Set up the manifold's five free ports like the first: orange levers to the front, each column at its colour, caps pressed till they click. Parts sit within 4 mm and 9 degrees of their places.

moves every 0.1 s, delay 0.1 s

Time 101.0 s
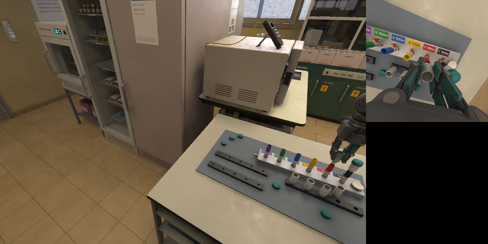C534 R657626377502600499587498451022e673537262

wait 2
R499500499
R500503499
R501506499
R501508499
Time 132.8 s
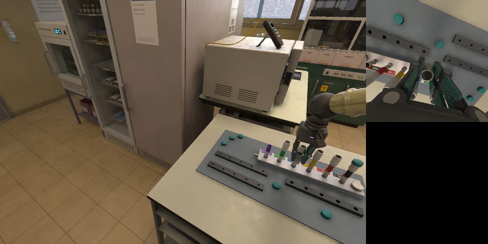C534 R615622379500600500413500549022e645503280

R484467536e482494521
R482475540e480497527
R481488543e478502534
R481502543e478508537
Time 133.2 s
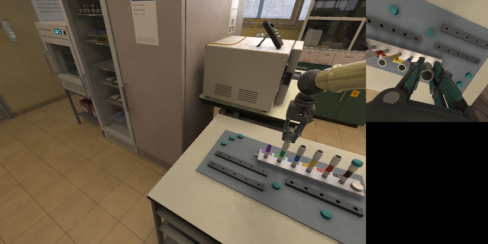C534 R608612397500600499413501549022e636502292

R486518532e484514533
R492530519e492516525
R497529508
R499521502
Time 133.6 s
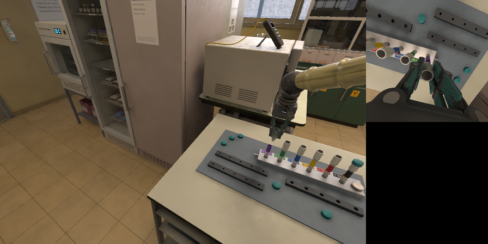C534 R604620406501600499413501549022e632506302

R499511500
R499505499
hold
hold
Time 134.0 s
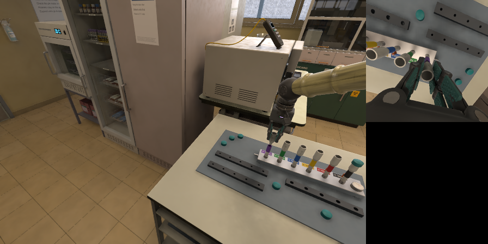C534 R603625406500600500413500549022e631509305

hold
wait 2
R500502500
R500506500501500500500
R500508500
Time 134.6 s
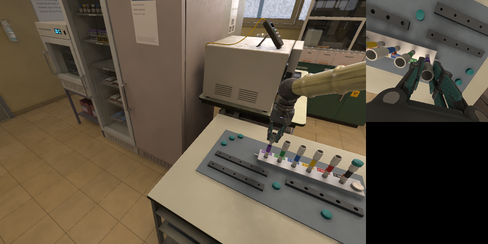C534 R604626407500600500413500549022e631509305

R499509500
R499509500
R500509500
R500509500
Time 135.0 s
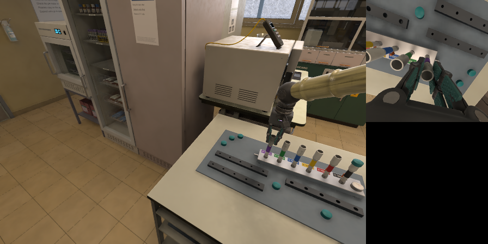C534 R604629407500600501413500549022e631510306

R501508500
R501508500
R500508500
R500508500
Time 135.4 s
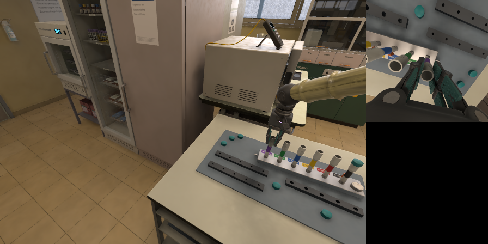C534 R604631407500600501413500549022e631511307

R500507500
R500509499500500500500
R500510499
hold
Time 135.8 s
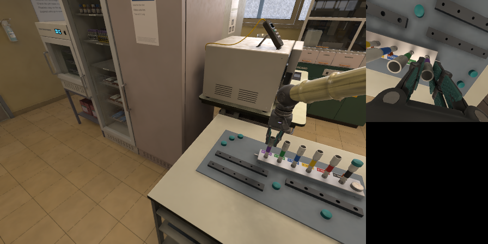C534 R604631407500600502413500549022e631511307

hold
R501508500
R501506500499500500513
R500504500
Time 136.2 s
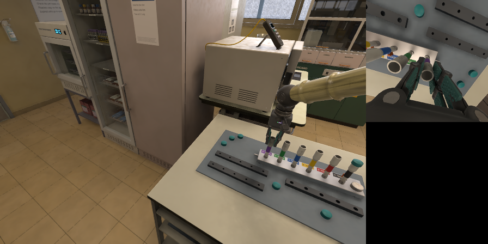C534 R604631407501600502413500549023e631511307

R500500500500500500513
hold
R499495499
R499484500
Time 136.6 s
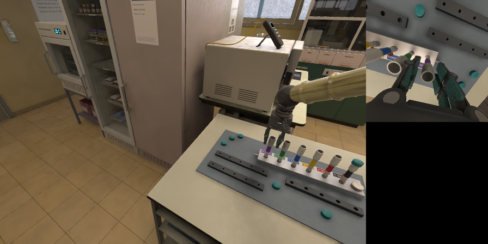C534 R604632406501600501413500549040e631510307

R499470501499500500500e501490490
R499455500e501486486
R497452501499500500500e497485488
R487469516499502501500
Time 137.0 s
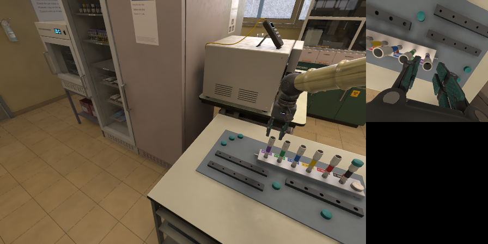C534 R604617407500600501413500549040e631507303

R476493532499503500510
R471515540499504500500
R471526540500504500500
R473531537501504500500e474526540
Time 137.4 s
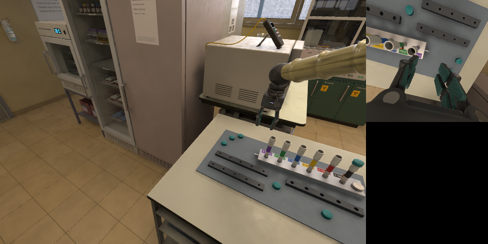C534 R594616419500600499416500553050e622507311

R474533535501504500500e475529538
R474536535501504500500e474531536
R474537534501504500500
R476539532501504500500
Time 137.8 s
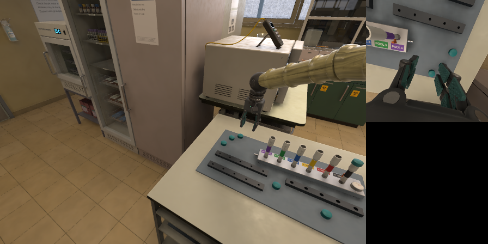C534 R582630435500600499419500558050e610519328

R477540531501504500500
R480540527501503500500
R484538522501502500500e482535521
R491531513e490528515
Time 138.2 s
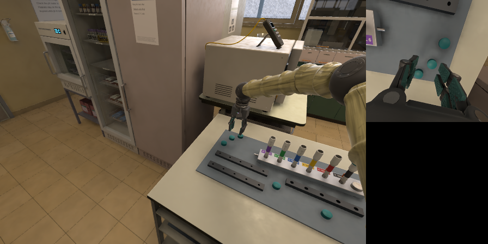C534 R573647447500600499422501562050e598534341

R496523506e496517507
R499513501
R500505500
hold
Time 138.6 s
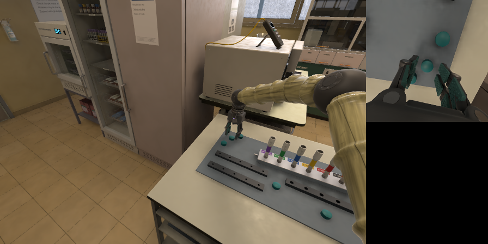C534 R571656450500600500422500563050e595543345

hold
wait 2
R499505500500501500500
R499510500
R500513500
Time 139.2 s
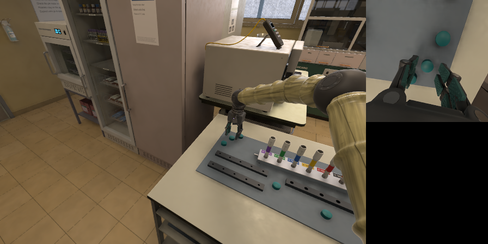C534 R571657450500600500423500563050e594545346

R500511500
R499507500
R499504499
hold
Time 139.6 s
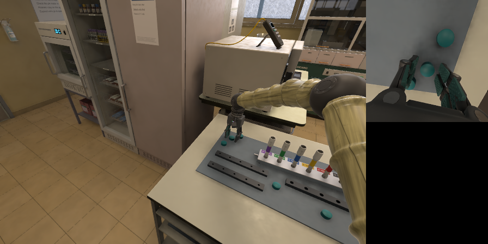C534 R571661450500600500423500563050e594546346

hold
R500500500500500500469
hold
hold
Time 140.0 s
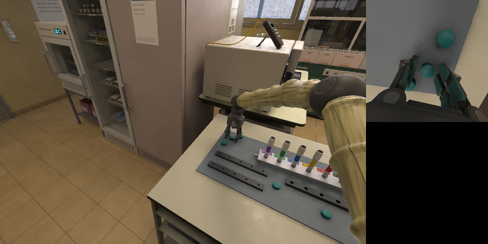C534 R571662450500600500423500563044e594547346

hold
R500497500
R501485499
R504471496
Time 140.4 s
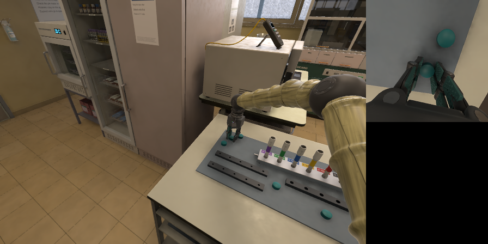C534 R572662450500600500423500563029e594546346

R510460490e514471485
R518457483500499500500e521467480
R525459478500498500500e525466476
R529463474e528468473
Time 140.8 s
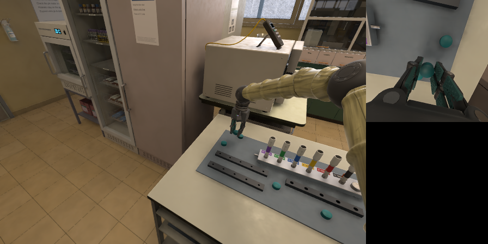C534 R576647446500600501422500563029e600535341

R531467472499498500500e529471472
R534470470499498500500e530474470
R536474469499498500500e530477469
R537476468499498500500e530479467
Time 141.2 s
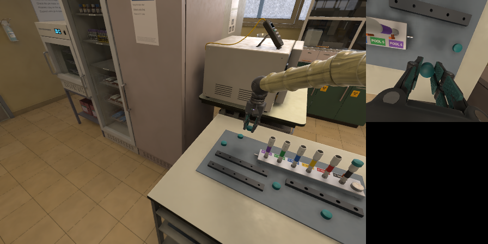C534 R590632435500600501421499561029e612521328

R537478467499498500500e530481466
R537480467499498500500e530484466
R538482467499497499500e529486465
R539484466e529489464
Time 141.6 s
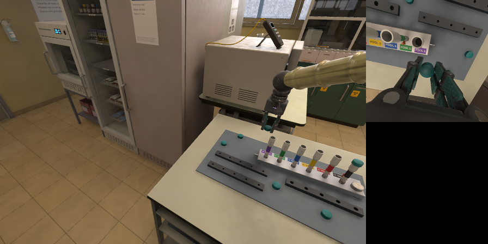C534 R606622421500600501419499558029e626513313

R539485466499498500500
R539486465499498500500
R539489465500497500500
R539490465e527499461
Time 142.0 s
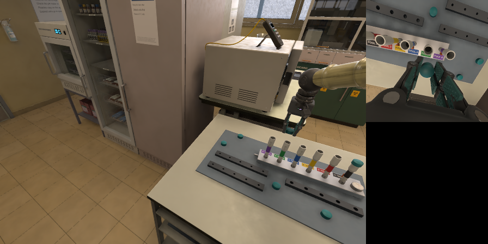C534 R623616406500600500417500555029e638508297

R540492465499498499500e527502462
R540495465499497499500
R540499465
R539502466499498500500e523509464
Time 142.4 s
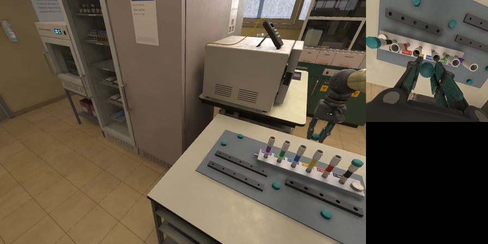C534 R640612391500600501415500552029e650508279

R535508470499498500500e521512470
R529516475499498500500e517512477
R517520485e510510489
R506518494e505507499
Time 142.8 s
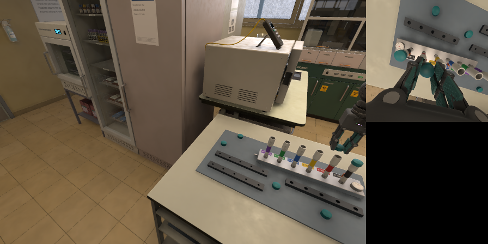C534 R656616378499600500413499549029e659513266

R500510499500500499500e501503502
R499504500
hold
hold
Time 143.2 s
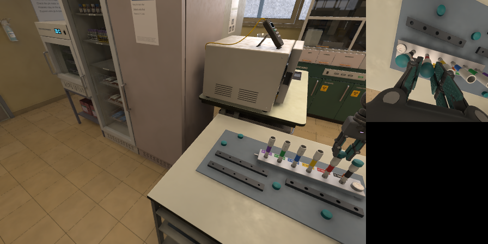C534 R658621376500600500413500549029e661515265

hold
hold
hold
hold
R499499500
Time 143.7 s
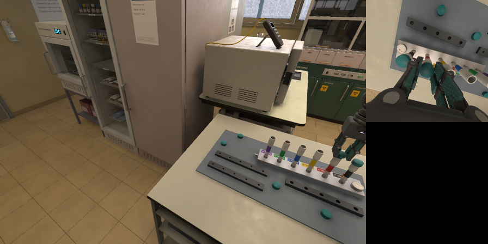C534 R658621376500600500413500549029e661515265

R498499500
hold
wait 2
R499501501
R498504501
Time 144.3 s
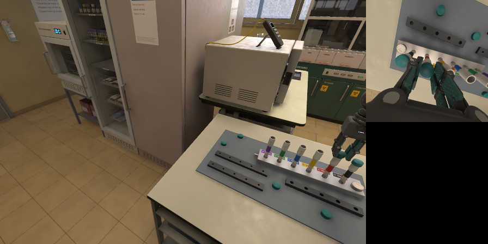C534 R657621376500600500413500549029e661515266

R498507501
R499508501
R500508501
R500508500
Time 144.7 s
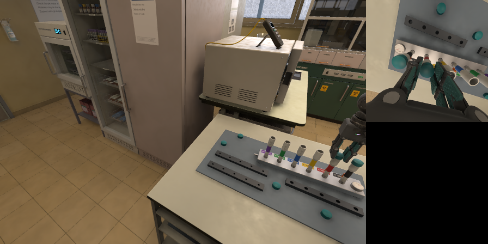C534 R657625377500600500413500549029e660516268

R500508500
R500508500
R500509500
R500509500
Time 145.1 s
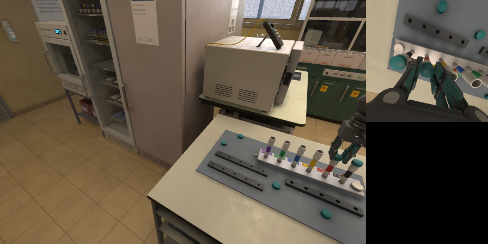C534 R658626377500600500413500549029e661516269

R500510499
hold
hold
hold
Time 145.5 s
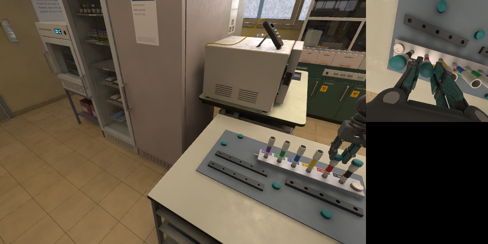C534 R657626377500600501413500549029e661516269

R501510500
R501511500
hold
R501512499
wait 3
R500512500
hold
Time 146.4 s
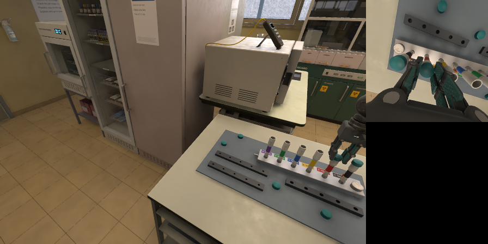C534 R658626377500600500413500549029e661516269

hold
R501509500
R501507499500500501511
R500505499
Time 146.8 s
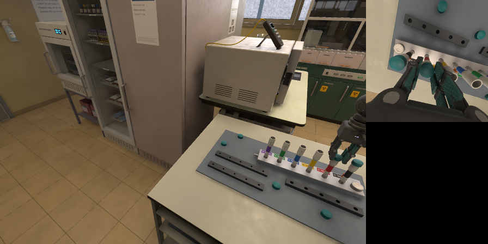C534 R658626377501600500413500549029e661516269

R500503500500500500515
R499497501500500500500
R498494500
R499485499
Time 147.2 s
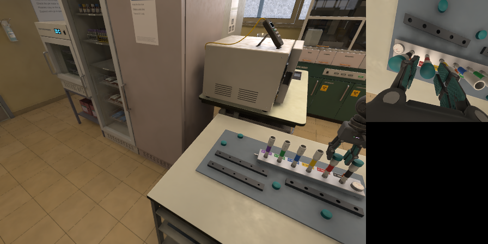C534 R657627377500600500413500549046e660516268

R498476497
R491477485e501490480
R483485471500500499504e504491471
R479500462e505493469
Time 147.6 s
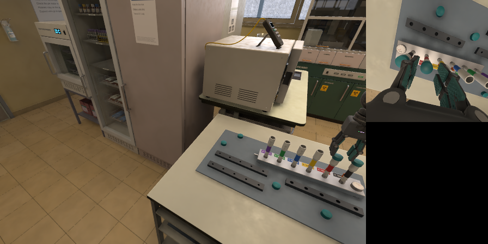C534 R656620374500600500413500549046e660513263

R477513461e506497472
R477523463e506501477
R479527464e505502482
R480530465e505503486
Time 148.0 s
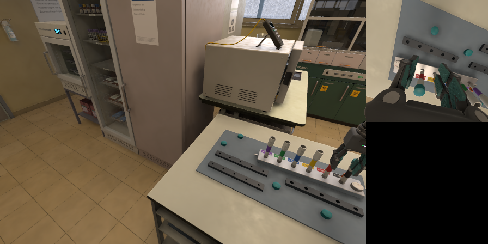C534 R645625356501600501413500549050e663511249

R481532467e505504491
R482536471e505506496
R484538474
R488538480
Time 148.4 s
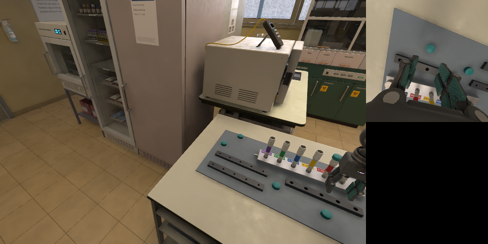C534 R639638343501600500413501549050e665513247

R492534487e504511510
R496527493e505512509
R499519497500499501500
R499511500
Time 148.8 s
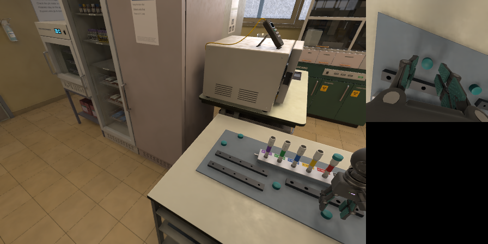C534 R635653337501600500413501549050e666516251

R499504500500500500500
R499500500
hold
hold
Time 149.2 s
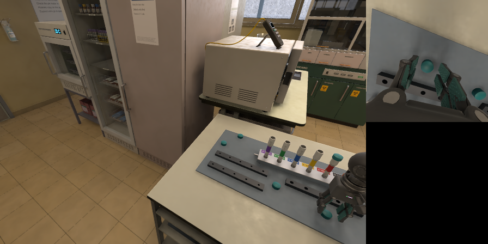C534 R635656337500600500413500549050e666518253

hold
hold
R499504500
R499509499
R499511499
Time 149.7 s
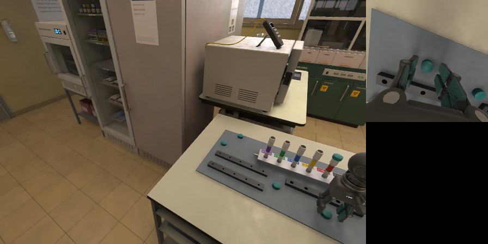C534 R635657337500600500413500549050e666518253

R500510500
R500507500
R499504500e502504501
hold
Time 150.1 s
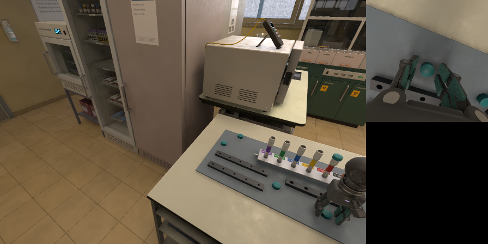C534 R635661336500600500413500549050e666519256

hold
hold
R499500500500500500469
hold
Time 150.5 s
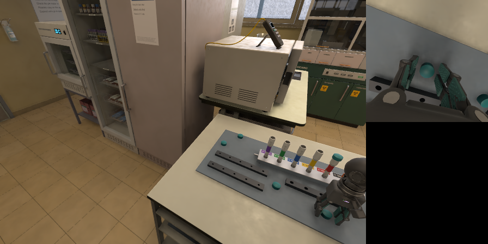C534 R635662336500600500413500549050e667520256

hold
R500499500
R500493501
R500481504
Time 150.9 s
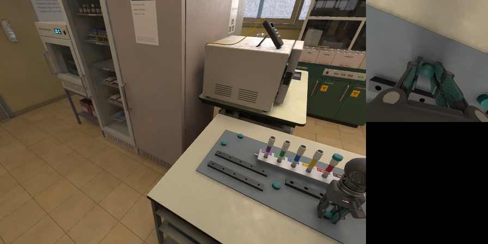C534 R635662336500600500413500549029e667520256

R501468510e497490489
R503461518e497490491
R505460526e495490498
R505461531e493490504
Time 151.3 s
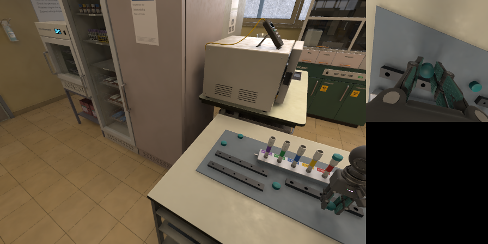C534 R636648343500600500413500549029e665515252

R505462533e493492508
R506464534e492491511
R506465535e492493515
R506468537e491494518
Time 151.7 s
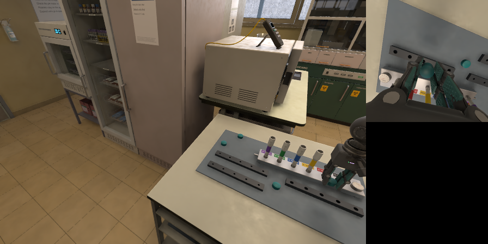C534 R638633355500600500413500549029e662512255

R507469539e490494521
R507472540e489496524
R507479540e489498527
R507489538e490502529
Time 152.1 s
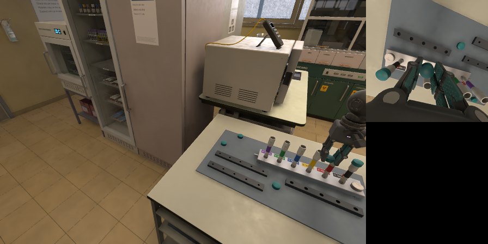C534 R642618374500600499413500549029e656510268

R505501528e493504523
R502511513e498506513
R501512503
R500507499
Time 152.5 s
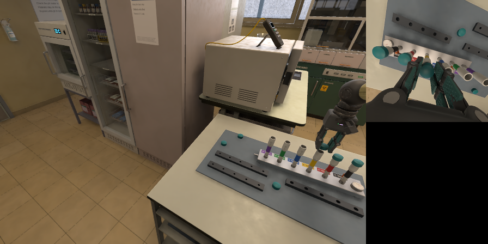C534 R644619384500600499413500549029e655511275

hold
hold
R499500500
hold
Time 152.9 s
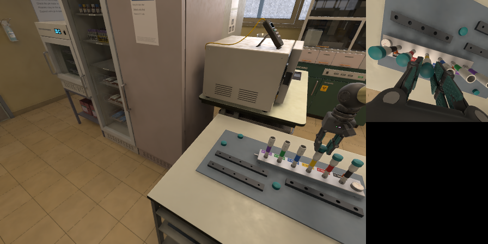C534 R644621384500600500413500549029e655512275

hold
R499501499
R498503499
R498506500
